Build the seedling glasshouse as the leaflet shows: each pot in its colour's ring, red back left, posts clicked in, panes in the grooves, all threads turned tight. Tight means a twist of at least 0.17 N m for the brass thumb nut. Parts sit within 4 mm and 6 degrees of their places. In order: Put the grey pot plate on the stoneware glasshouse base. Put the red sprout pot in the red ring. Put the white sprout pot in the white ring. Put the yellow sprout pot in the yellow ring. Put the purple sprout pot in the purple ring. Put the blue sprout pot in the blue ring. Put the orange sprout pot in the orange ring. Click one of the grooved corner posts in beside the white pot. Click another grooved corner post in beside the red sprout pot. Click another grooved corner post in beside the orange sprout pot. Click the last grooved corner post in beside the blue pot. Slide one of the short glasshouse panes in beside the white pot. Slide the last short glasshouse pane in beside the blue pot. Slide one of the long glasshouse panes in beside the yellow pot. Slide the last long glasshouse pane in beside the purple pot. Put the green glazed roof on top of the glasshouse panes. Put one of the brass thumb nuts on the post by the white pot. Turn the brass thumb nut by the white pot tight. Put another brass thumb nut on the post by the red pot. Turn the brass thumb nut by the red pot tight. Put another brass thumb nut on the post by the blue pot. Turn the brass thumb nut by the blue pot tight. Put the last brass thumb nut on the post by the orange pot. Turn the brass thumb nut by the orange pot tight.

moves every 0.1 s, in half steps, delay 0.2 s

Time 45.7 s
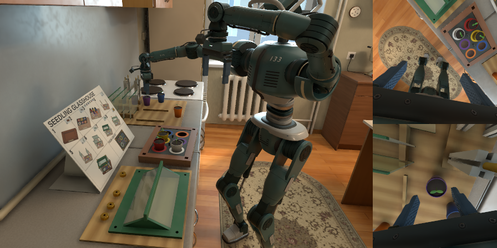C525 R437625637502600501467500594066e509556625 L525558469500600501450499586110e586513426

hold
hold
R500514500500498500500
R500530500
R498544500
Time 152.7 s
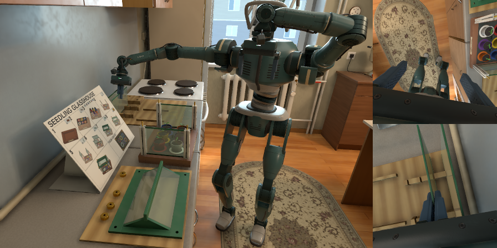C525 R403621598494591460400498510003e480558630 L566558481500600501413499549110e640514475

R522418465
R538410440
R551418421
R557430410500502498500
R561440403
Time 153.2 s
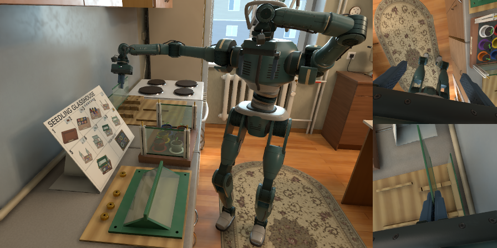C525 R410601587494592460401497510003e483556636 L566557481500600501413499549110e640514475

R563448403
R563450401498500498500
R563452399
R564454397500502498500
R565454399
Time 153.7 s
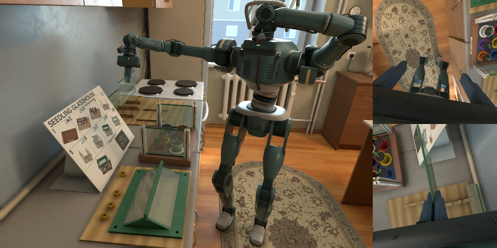C525 R427587560494591460401498511003e482555633 L566557481500600501413499549110e640514475

R565452399
R565452399498500498500e476490437
R564454397e477484431
R563458399500502500500e480480426
R565466399500502500500
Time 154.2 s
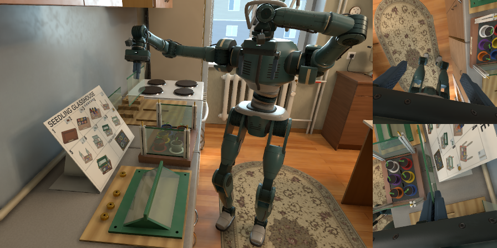C525 R444575532494591460401499513003e475553618 L566557481500600501413499549110e640513474

R566476396
R557504410
R546528428498500498500
R525540461
R511536484
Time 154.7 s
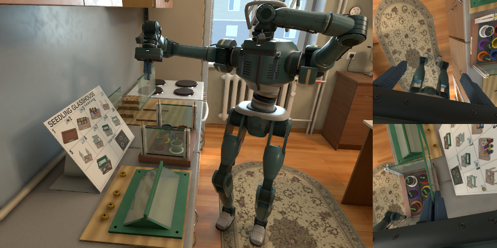C525 R459573507494591460401499514003e472551599 L566557481500600501413499549110e640514475

R504522497
hold
hold
hold
R498510500500502500500
R498522500
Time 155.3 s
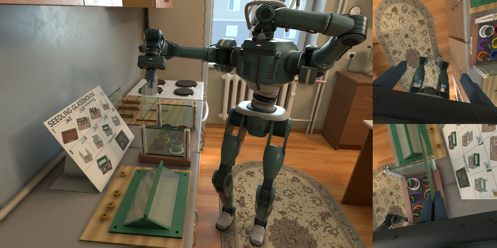C525 R461578505494591459401500514003e472552598 L566557481500600501413499549110e640514475

R500528500
R500528500
R500528502
R500528502
R500524502
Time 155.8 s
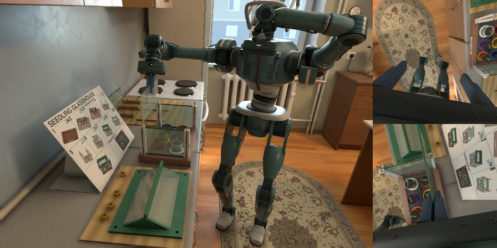C525 R460585505494591459401500515003e472554600 L566557481500600501413499549110e640514475

R500520500
R500512500502502502500
hold
hold
hold
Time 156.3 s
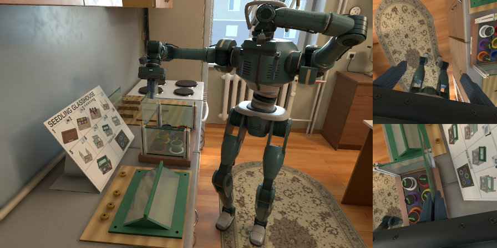C525 R461590505493591460401499515003e472556600 L566557481500600501413499549110e640514475

hold
R500512502
R500530502
R498554502
R498570502
R498580502
R498576502
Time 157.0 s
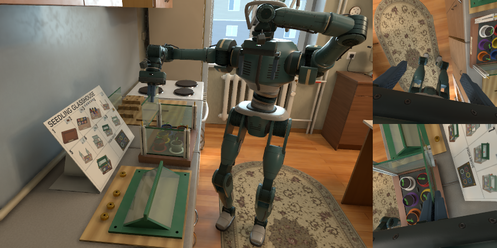C525 R461598506493591460401499515003e472558602 L566557481500600501413499549110e640514475

R498566502e500508502
R498550502
R498532502
R498520502
R498508502
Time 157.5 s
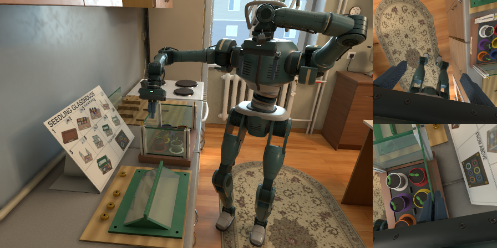C525 R461616506493591459401499515003e472562602 L566557481500600501413499549110e640514475

R498504502500500500523
hold
hold
hold
hold
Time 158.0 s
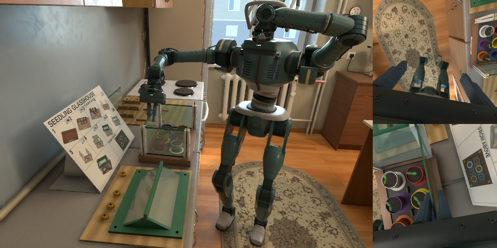C525 R460618506493591459401499514021e472562603 L566557481500600501413499549110e640514475

hold
R502498500
R502488500
R500472500
R500448500
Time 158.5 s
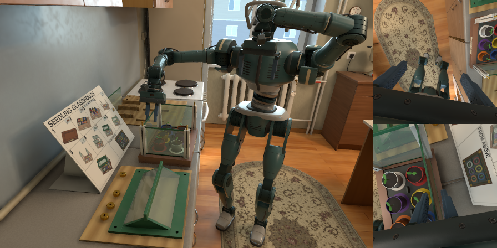C525 R461617506493591460401499515026e472562603 L566557481500600501413499549110e640514475

R500426500
R500414500
R500418500
R500438498
R502464498
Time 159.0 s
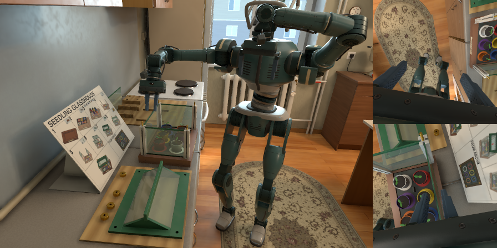C525 R461600506493591459401499515026e472557602 L566557481500600501413499549110e640514475

R500482498
hold
R500500500
hold
B499500501
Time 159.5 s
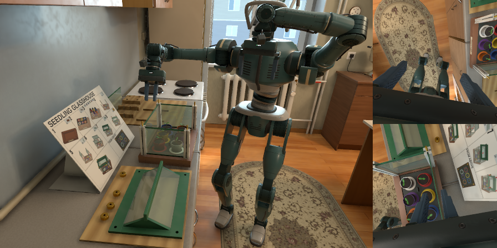C525 R461593506493591459401499515026e472556601 L566557481500600501413499549110e640514475

B494496511
B484490529
B475483545
B470480552
B473483546
B482489532
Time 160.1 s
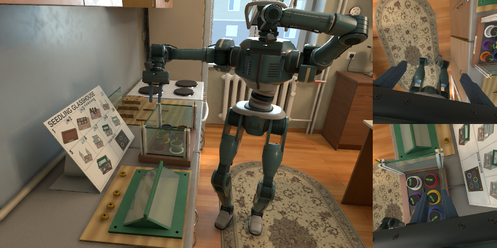C525 R469593501498591459400499503026e469556597 L576557488500600501408499539110e650514490

hold
hold
hold
hold
hold
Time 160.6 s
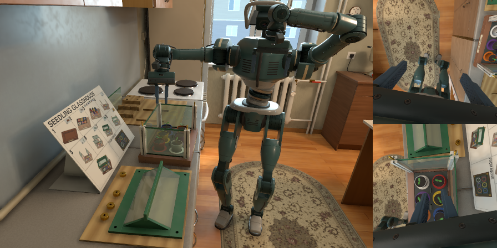C525 R473593498500591459400499498026e468556594 L581558491500600501406499533110e655514498

hold
hold
R500502500 L500502500
R500514500e500514500 L500514500e500514500
R500530500e500530500 L500530500e500530500
R500540500e500540500 L500540500e500540500
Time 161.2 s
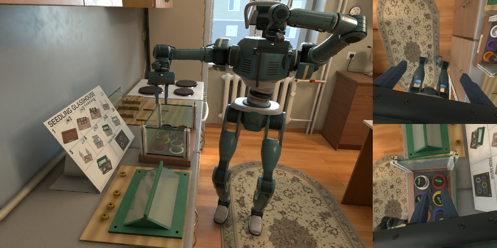C525 R473593498500591459400499498026e468557594 L581558492500600501406499533110e655515498

R500536500e500538500 L500536500e500538500
R500522500e500526500 L500522500e500526500
R500508500
hold
hold
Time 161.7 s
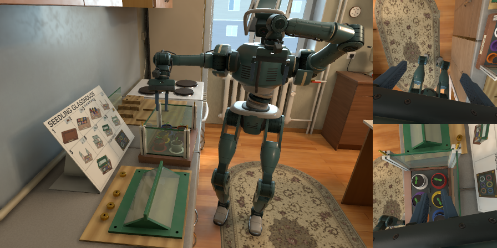C525 R473601498500591459400499498026e468565594 L581566492500600501406499533110e655522498

hold
R488502512
R473502529
R447504557500502500500
R429506578500504500500
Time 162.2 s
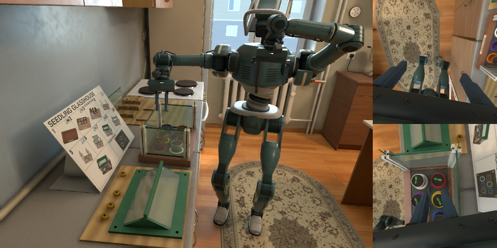C525 R472602500500591459400499498026e468565597 L581566492500600501406499533110e655522498

R417508593500504500500
R414508595
R410508598500504500500
R408508598
R409508600500504500500
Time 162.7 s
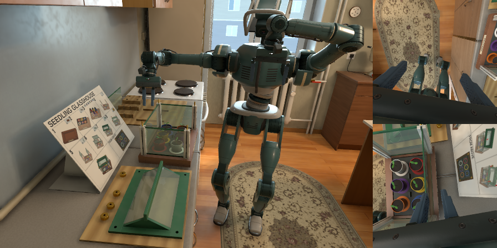C525 R452603522500591459400500500026e470565619 L581566492500600501406499533110e655522498

R410508598500504500500
R410508596500504500500
R408508598502504500500
R410508598502504500500e505502517
R410508598500504500500e502506510
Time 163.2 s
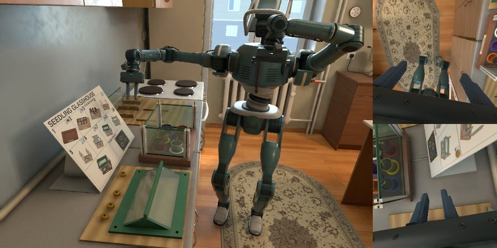C525 R427605549498591458400500504026e474563631 L581566492500600501406499533110e655522498

R412508596500504502500
R412508596500504502500
R420506586
R429506576502502500500
R442506562502502502500
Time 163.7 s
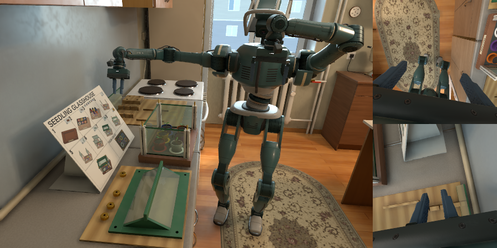C525 R404607575497591458400500507026e473564629 L581566492500600501406499533110e655522498

R457506545
R474504525500502502500
R489502508
hold
R500498498502500500500
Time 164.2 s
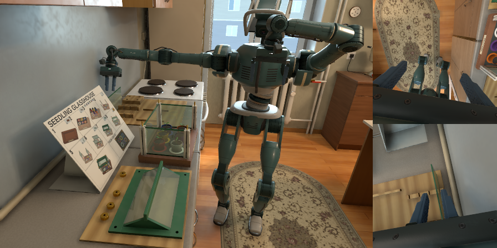C525 R393608588496591458400500509026e469564617 L581566492500600501406499533110e655522498

hold
R500500498
hold
R499506504
R500514512
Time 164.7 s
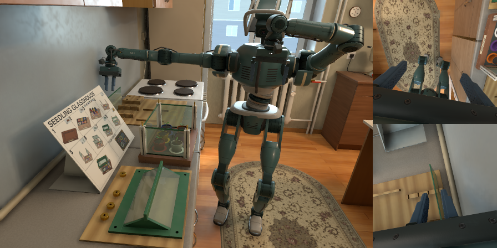C525 R392608588496591459400500509026e469564616 L581566492500600501406499533110e655522498

R502528524
R503544538500500502500
R502552544
R503552540500502502500
R503542526
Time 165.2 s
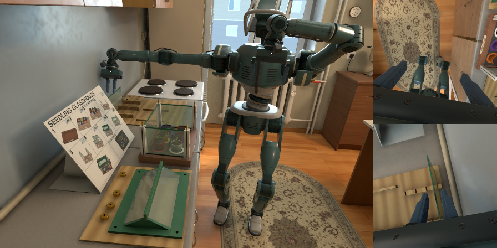C525 R393615594496591460400499509026e470566621 L581566492500600501406499533110e655522498

R501530514500500502500
R499520506
hold
hold
hold
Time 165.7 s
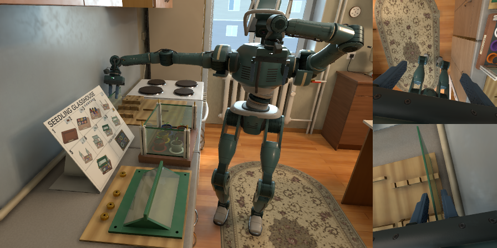C525 R393624599494591460400498509026e471566623 L581566492500600501406499533110e655522498

R502500498500500500474
hold
hold
hold
hold
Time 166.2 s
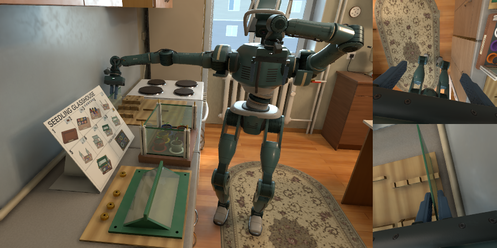C525 R393624599494591460400498509004e471566624 L581566492500600501406499533110e655522498

hold
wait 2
R500484500
R500468500
R504448497
R511434492
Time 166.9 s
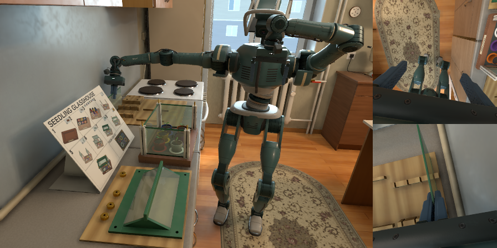C525 R393622599494591460400498509003e471565624 L581566492500600501406499533110e655522498

R528428476
R546426461e525486560
R563428446498500498500e527494558
R577436431
R585448423498500498500
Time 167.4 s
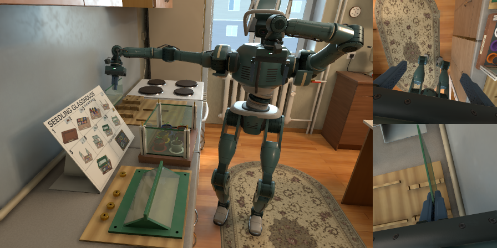C525 R400605593494592460401497510003e476562636 L581566492500600501406499533110e655522498

R593454418
R593458418500500498500
R595460417
R595462417500500498500
R594462415
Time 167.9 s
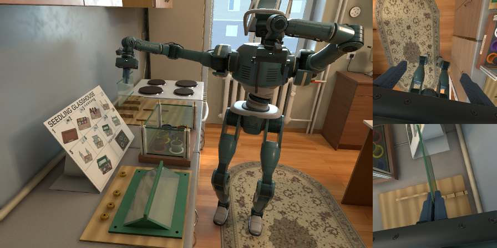C525 R423592572494591460401498511003e480560643 L581566492500600501406499533110e655522498

R594462415500500498500e480508467
R592462416
R592460416498500498500
R595462417
R593462418500502498500
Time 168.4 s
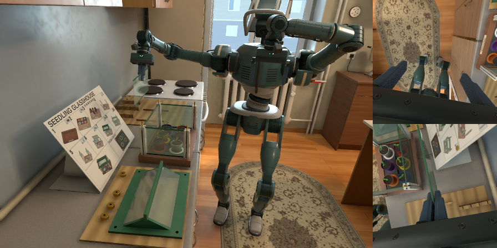C525 R448581550494591460401498512003e475561634 L581566492500600501406499533110e655522498

R591462418
R593462418
R593462420e483500387
R595462417e492490379
R595466417500502498500e502484378
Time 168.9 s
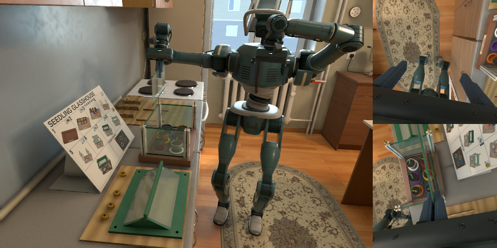C525 R472571528494591460401499513003e468563608 L581566492500600501406499533110e655522498

R593478418e511482386
R595490417e518478399
R584516427e520482421
R566544441e515498448
R540556464e506516477
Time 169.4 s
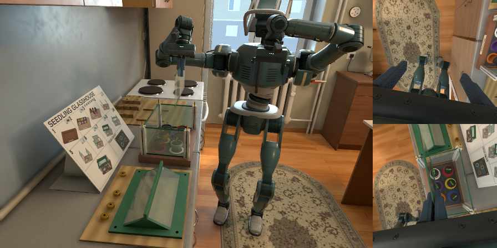C525 R498566505494591460401499514003e471558579 L581566492500600501406499533110e655522498

R516550485
R504532497
hold
R500502502
hold
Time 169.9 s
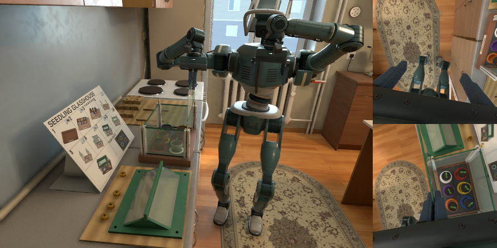C525 R505577499494591459401500514003e472561577 L581566492500600501406499533110e655522498

hold
R500506500500502500500
R502518498
R502526498
R500530500
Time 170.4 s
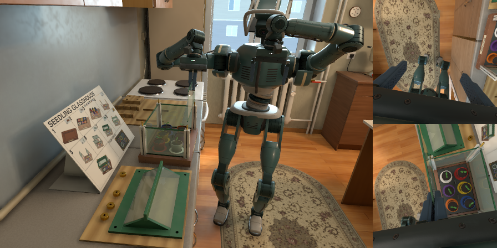C525 R505579499494591460401500515003e472562577 L581566492500600501406499533110e655522498

R500530502
R500530502
R500528500
R500524500
R500516500
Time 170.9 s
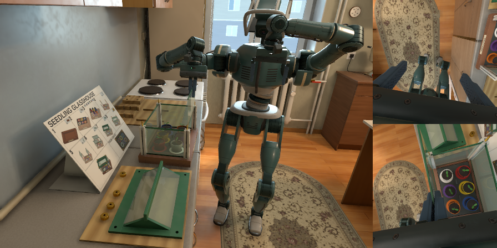C525 R505587498493591460401499515003e471566579 L581566492500600501406499533110e655522498

hold
hold
R500500502
R500512500
R500530500
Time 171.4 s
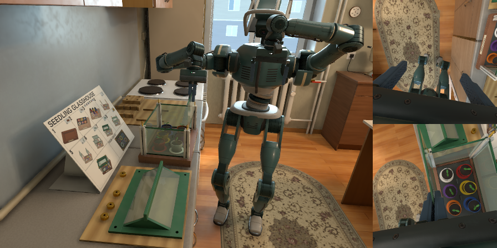C525 R505590498494591460401499515003e471567580 L581566492500600501406499533110e655522498

R500552500
R500570502
R500578502
R500576502500500502500
R500566500
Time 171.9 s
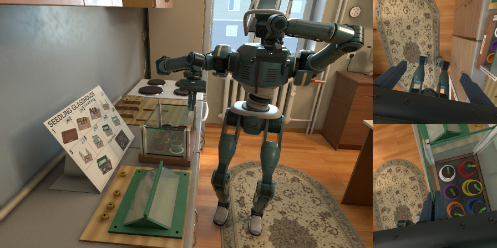C525 R505605499493591459401499514003e470572583 L581566492500600501406499533110e655522498

R500548500
R500532502
R500520502
hold
R500502500500500500523
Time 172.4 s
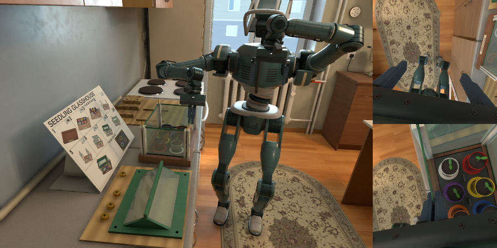C525 R505617499493591460401498514003e471576584 L581566492500600501406499533110e655522498

hold
hold
hold
hold
hold
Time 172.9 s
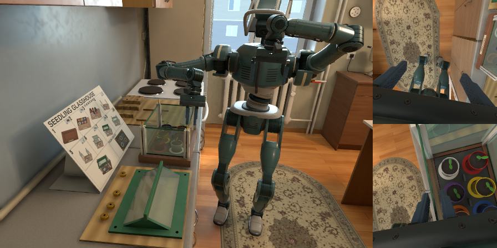C525 R505618499493591459401498514026e471577585 L581566492500600501406499533110e655522498

hold
hold
R500486500
R500472500
R500464500
R500466500e498482498
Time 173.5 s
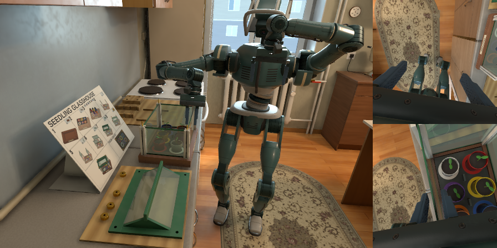C525 R505616499493591460401499514026e471576584 L581566492500600501406499533110e655522498

R500480500
hold
hold
hold
R500496500 L500496500
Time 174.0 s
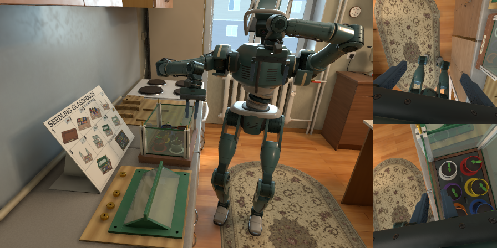C525 R505610499493591460401498514026e470573584 L581566492500600501406499533110e655522498

R500484500e500484500 L500484500e500484502
R500466500e500466500 L500468500e500468502
R500454500e500458500 L500454500e500458500
R500448500e500454498 L500448500e498454500
R500450500e500454498 L500450500e498454502
R500458500e500460500 L500458500e500458500
